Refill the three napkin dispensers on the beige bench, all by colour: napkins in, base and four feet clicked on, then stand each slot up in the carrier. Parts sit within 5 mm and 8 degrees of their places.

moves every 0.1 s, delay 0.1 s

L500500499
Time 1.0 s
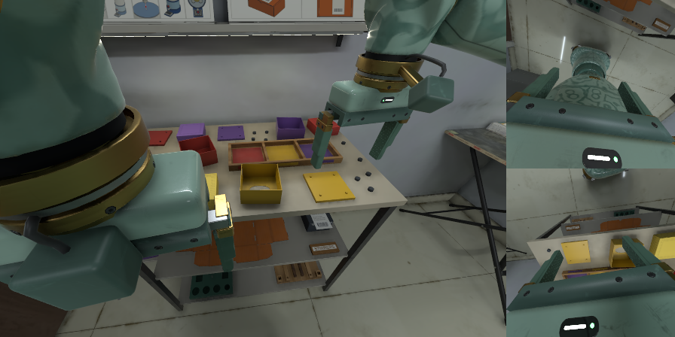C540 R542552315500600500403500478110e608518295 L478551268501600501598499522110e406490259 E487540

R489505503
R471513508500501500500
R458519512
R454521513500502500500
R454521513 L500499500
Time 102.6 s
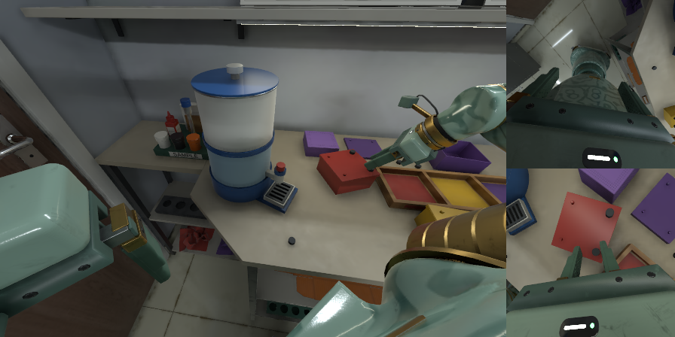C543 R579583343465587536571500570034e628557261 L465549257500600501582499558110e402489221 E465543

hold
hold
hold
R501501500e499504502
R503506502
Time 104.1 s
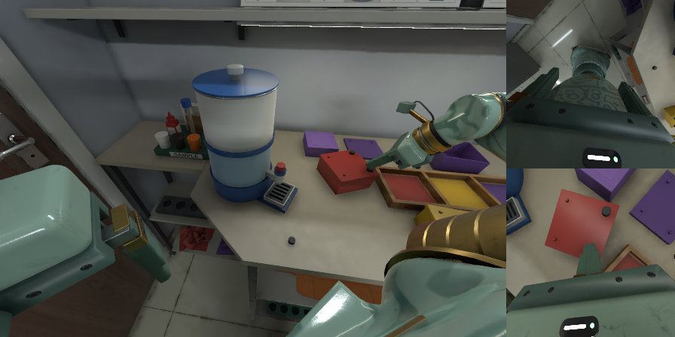C543 R581587345464586536571500570000e628559261 L465550257500600501582499558110e403489222 E465543

R501508500
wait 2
R501497500
R501486500
R500475500e501492510
R499472498
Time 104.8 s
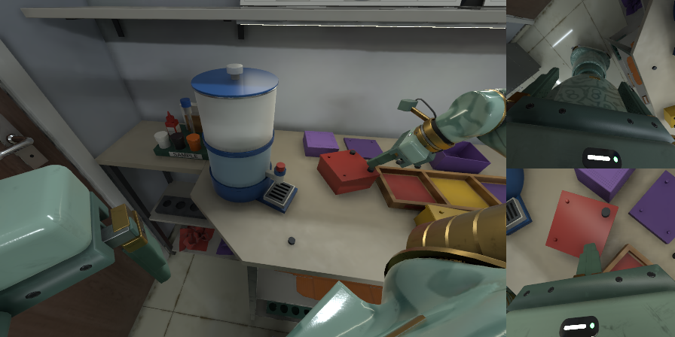C543 R581584344465586536571500570000e628558261 L465550257500600501582499558110e402489221 E465543

R499481499
hold
hold
hold
hold
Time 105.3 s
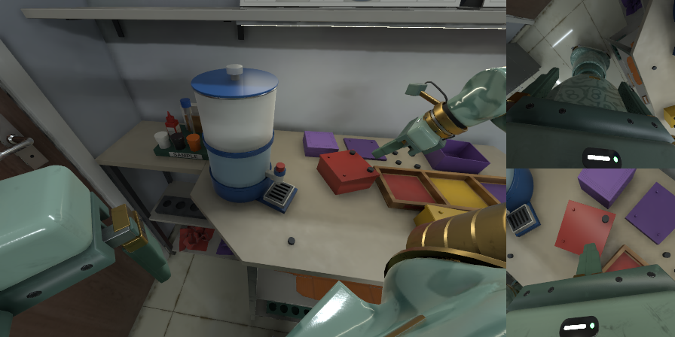C543 R581577344465587536571500570000e628556264 L465550257500600501582499558110e402489221 E465543

B498498496
B496493489
B492488481
B489483473
B485479466
B483475459
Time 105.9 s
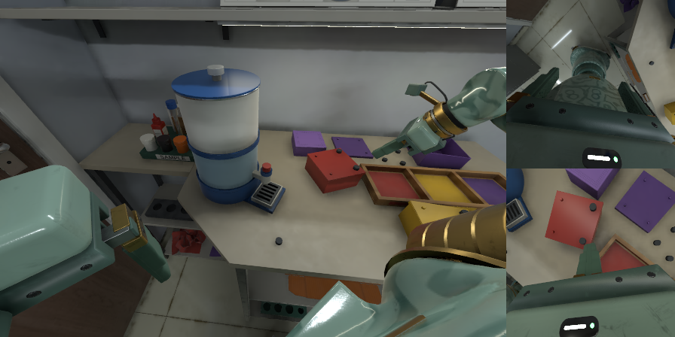C543 R581577344465587536571500570000e628556264 L465550257501600501582499558110e402489221 E465543

B480472453
B478468448
B475466443
B474464440
B473463438
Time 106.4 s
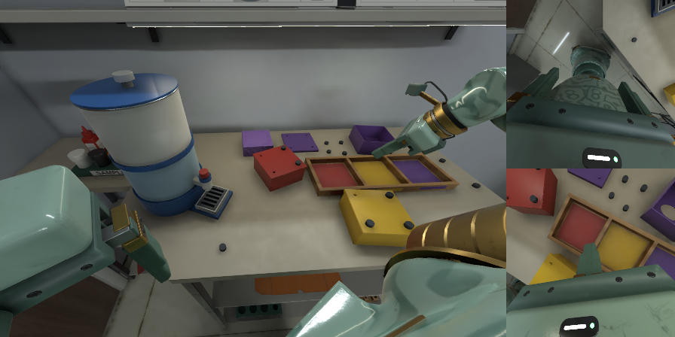C543 R581577344465587536571500570000e628556264 L465550257500600501582499558110e402489221 E465543

B472462437
B472462436
B473462437
B474463440
B475465443
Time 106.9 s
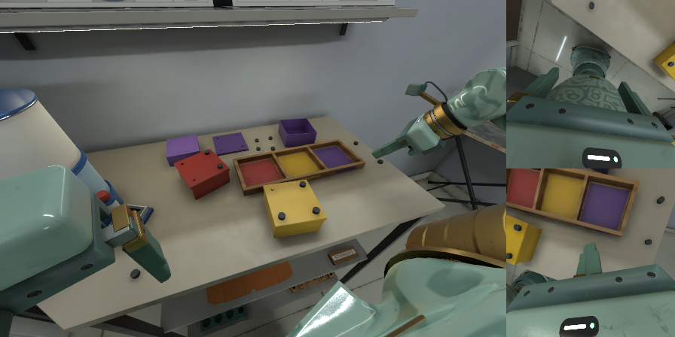C543 R581577344465587536571500570000e628556264 L465550257500600501582499558110e402489221 E465543

B477468447
B479471452
B482474458
B485478464
B488483471
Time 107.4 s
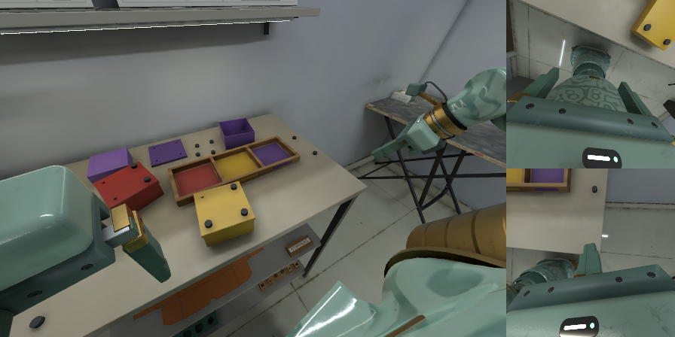C543 R581577344465587536571500570000e628556264 L465550257500600501582499558110e402489221 E465543

B491487479
B494492487
B498496493
B502495492
B507488482
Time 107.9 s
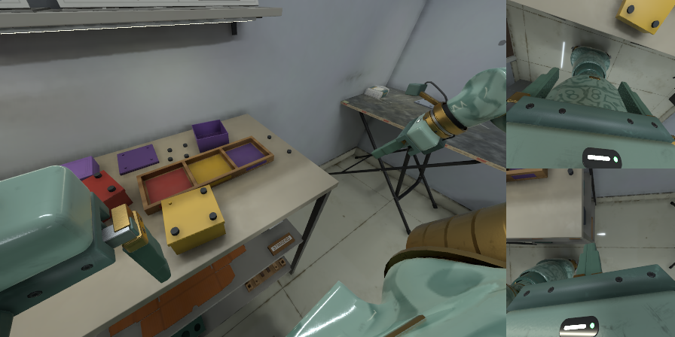C543 R581577344465586536571500570000e628556264 L465550257500600501582499558110e402489221 E465543

B511479469
B515470456
B518463445
B520457436
B522452428
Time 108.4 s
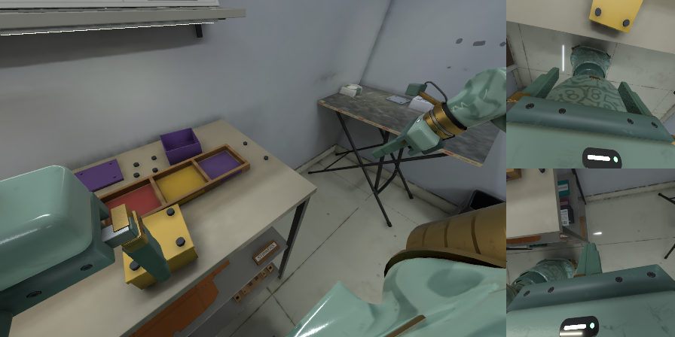C543 R581577344465587536571500570000e628556264 L465550257500600501582499558110e402489222 E465543

B523448423
B524446420
B524445420
B524446422
B523449426
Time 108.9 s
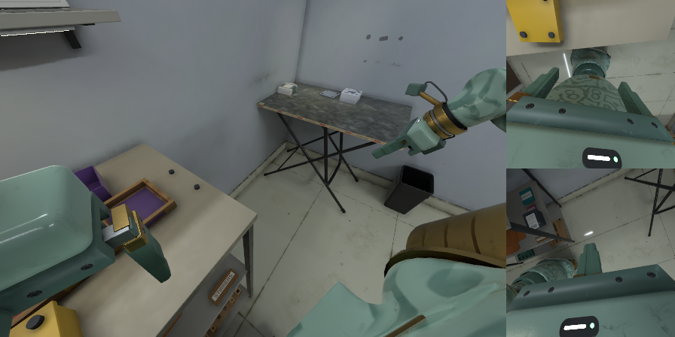C543 R581577344465587536571500570000e628556264 L465550257500600501582499558110e402489221 E465543

B521454431
B519459439
B516466449
B513473460
B509482472
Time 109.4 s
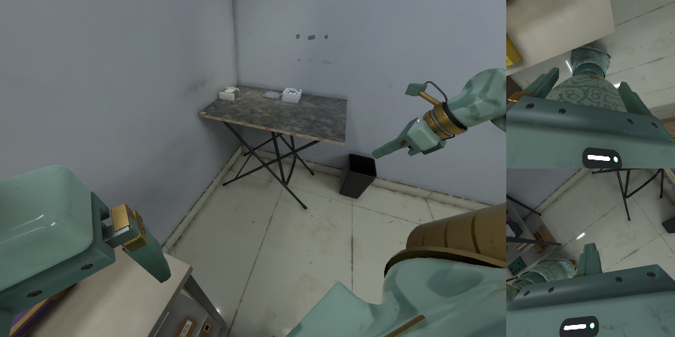C543 R581577344465587535571500570000e628556263 L465550257500600501582499558110e402489221 E465543

B505491485
hold
hold
hold
hold
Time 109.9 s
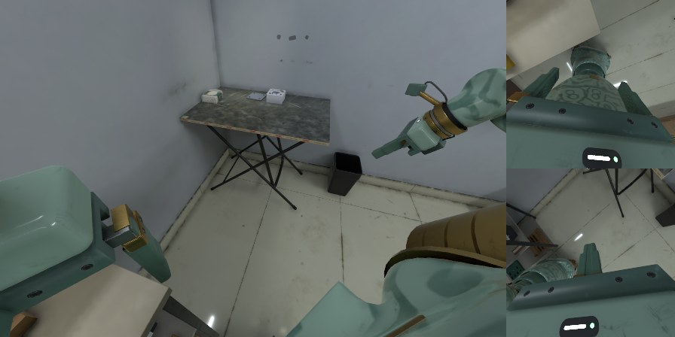C543 R581577344465587536571500570000e628556264 L465550257500600501582499558110e402489222 E465543

hold
hold
hold
E508500
E529500
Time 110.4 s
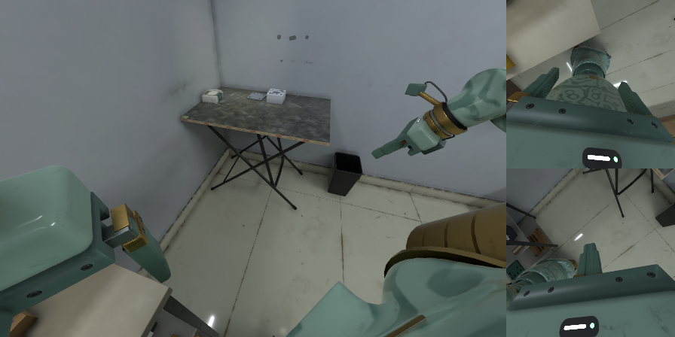C543 R581577344465587536571500570000e628556264 L465550257500600501582499558110e402489221 E465543

E559500
E592500
E621500
E643500
E656500
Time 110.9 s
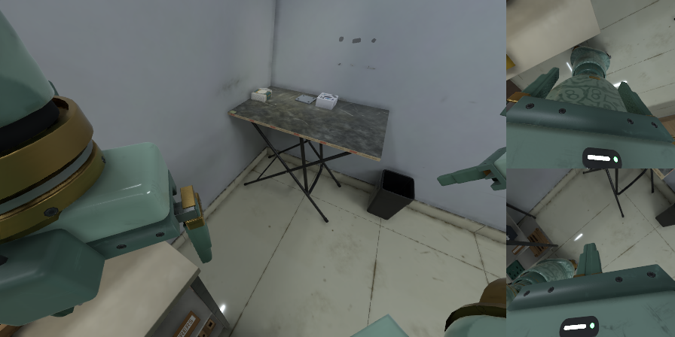C543 R613577313478587545590500544000e632556222 L475550267501600501596499529110e405489252 E483543

E658500
E649500
E630500
E603500
E568500
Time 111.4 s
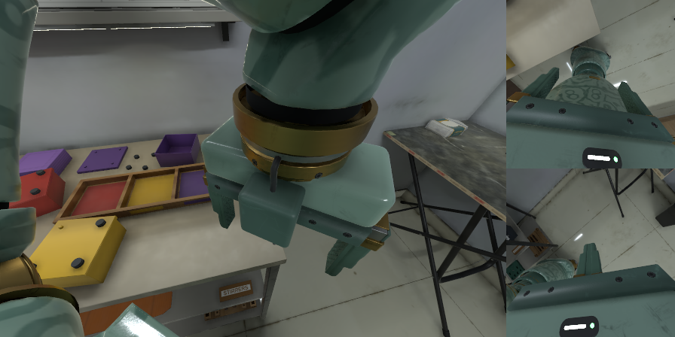C543 R638577208516587547595500467000e587556130 L509550273501600500588499453110e449489313 E528543

hold
hold
hold
hold
hold
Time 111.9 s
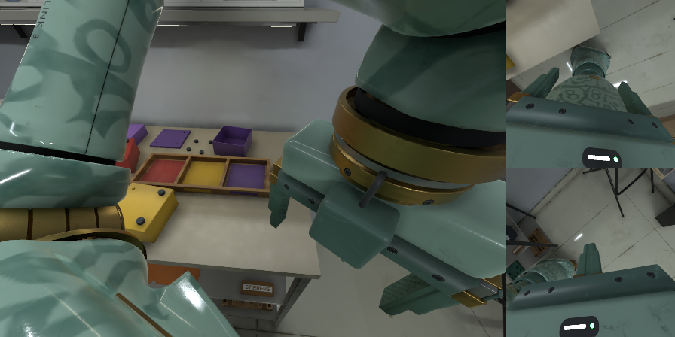C543 R629577176527587542584500446000e562556112 L519550270501600500574499433110e470489323 E542543

hold
L500500503
L503500522
L506499542
L507500554
L507500556
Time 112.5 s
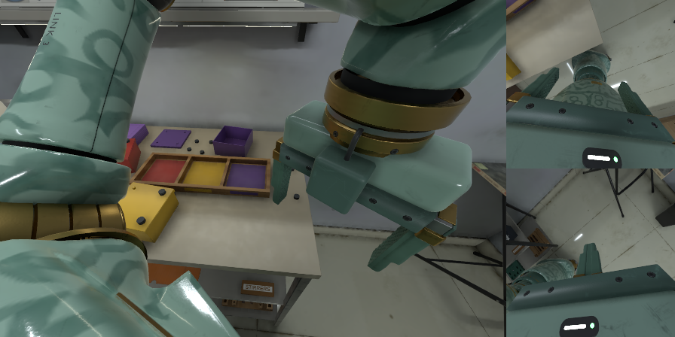C543 R629577176527587542584500446000e561556112 L520550281501600500574499433110e466493327 E542543

L505499556
L503499556
L501500556
L498500556
L493500555
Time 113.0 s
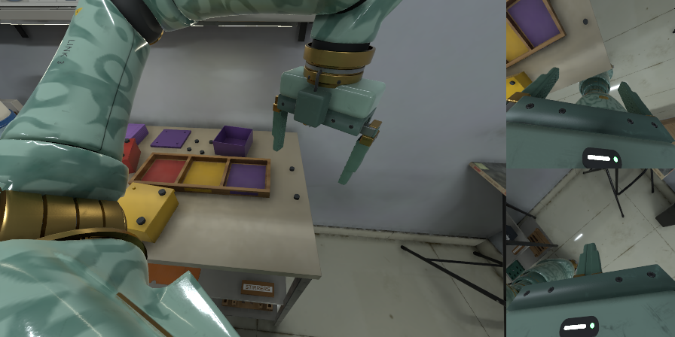C543 R629577176527587542584500446000e561556112 L522550310501600499575499433110e456503335 E542543

L488499555
L482499553502501499500e475519508
L476499550503503497500
L469499546505504494500
L463499541507505493500
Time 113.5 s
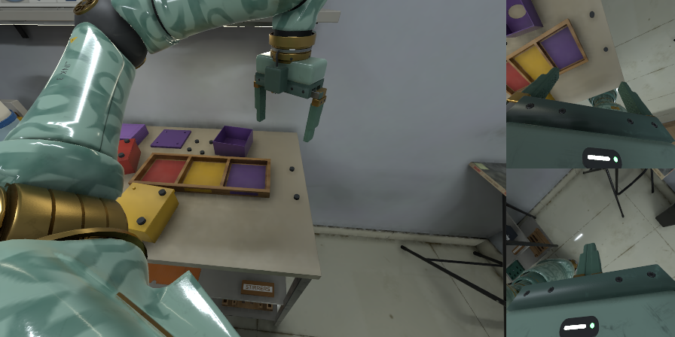C543 R629577176527587542584500446000e561556112 L513550337504600501573498431110e443512339 E542543

L458499534507506492500
L455499529507506492500
L452500525507506492500
L450501521507506492500
L449504517507506492500
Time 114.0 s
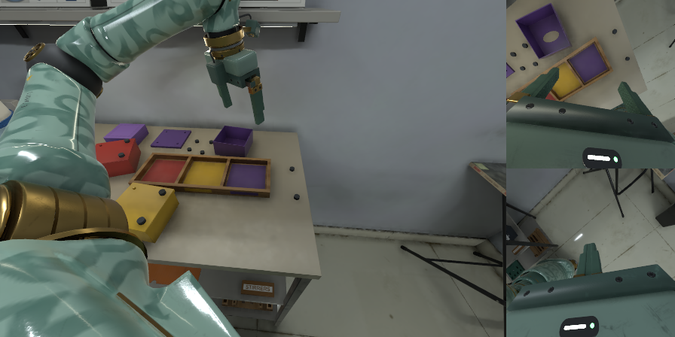C543 R629577176527587542584500446000e562556112 L490550353519597512565497424110e418525336 E542543

L449507514507505493500
L450511512507505493500
L452516510507506492500
L455523509507506492500e465536457
L459530508506505493500e471537458
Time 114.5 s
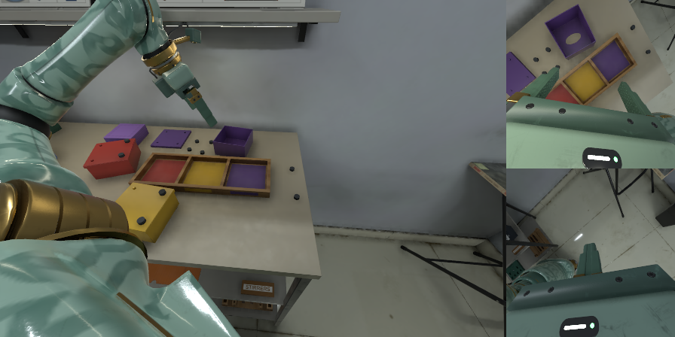C543 R629577176527587542584500446000e562556112 L464556360535591522556498418110e394542319 E542543

L470539508505501494500e479535462
L477545509504496496500e486531467
L473541514502490498500e491526473
L464532521501486499500e495520479
L456521526501485500500e497513485
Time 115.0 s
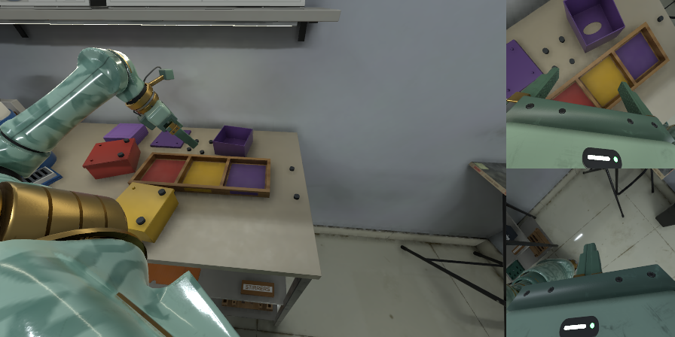C543 R629577176527587542584500446000e561556112 L447576366540586531562499421110e383558301 E542543

L453512528501484501500e498508490
L451504529500484501500e499503496
L450500530500484501500
L449499530500483501500e501499503
L449498530500483500500e502498506
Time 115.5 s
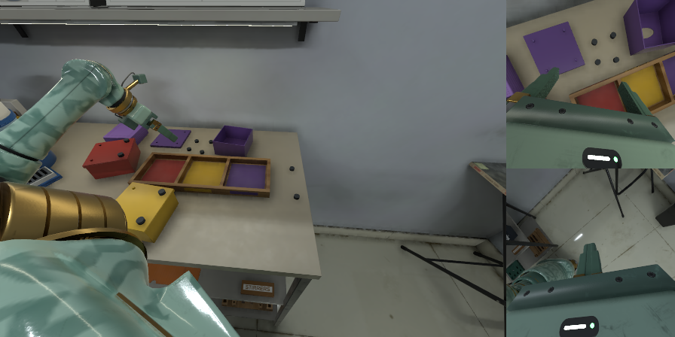C543 R629577176527587542584500446000e562556112 L422581380530587540581500441110e382562296 E542543

L449498530501483500500e503497509
L449498530501484501500e503493511
L449498530501484501500e505493514
L449498529501484501500e506491517
L450502529501483501500e507490519
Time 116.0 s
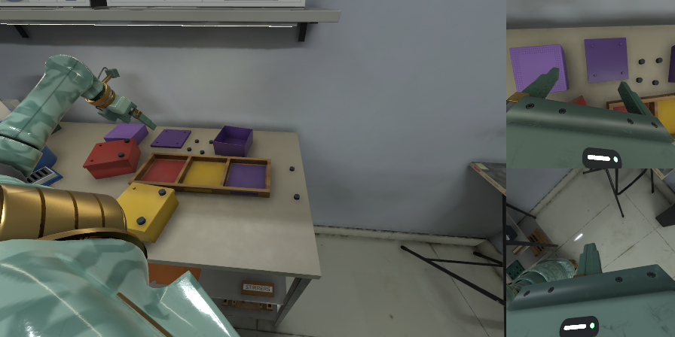C543 R629577176527587542584500446000e562556112 L396582395517587547594499466110e384561301 E542543

L452508528500483501500
L459516524501484500500
L468520518501487500500
L482514511501492501500
L494504505
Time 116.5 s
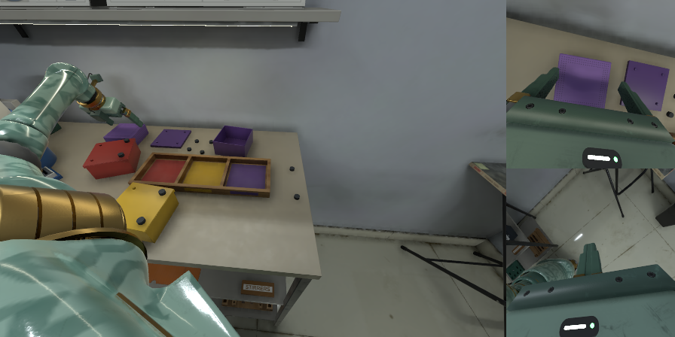C543 R629577176527587542584500446000e562556112 L375590406505587549600499491110e387555309 E542543

hold
hold
hold
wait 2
L501499500
hold
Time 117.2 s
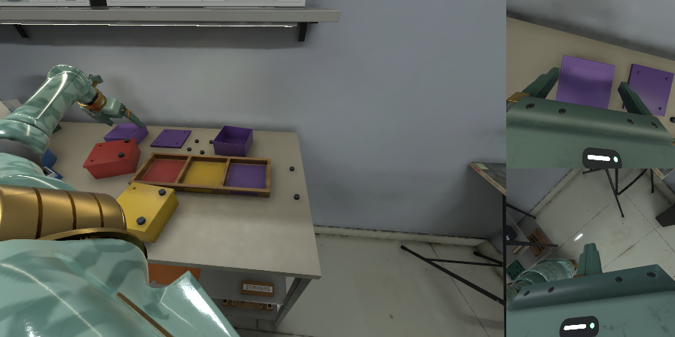C543 R629577176527587542584500446000e562556112 L375590406504587550600500493110e388555310 E542543

hold
hold
L497505496500498500500
L494511493500496500500
L494513494
L498511497
